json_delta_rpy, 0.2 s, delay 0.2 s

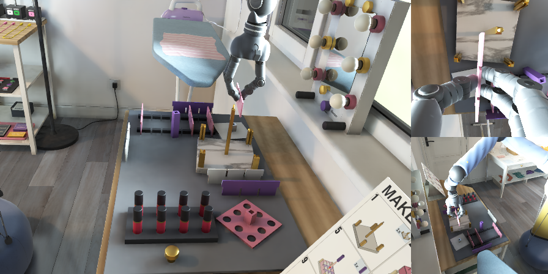R 613 -873 959, -2 6 -100, -65 76 6, 0, tips 0 -12 176, 15 9 178, -15 9 178. Base. Camera -219 -1343 1337, 71 49 -50, 61 -78 11

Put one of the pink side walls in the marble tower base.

{"arm": {"position": {"x": -16.8, "y": -31.1, "z": -23.9}, "rotation": {"roll": 0.3, "pitch": 0.0, "yaw": -0.8}}}
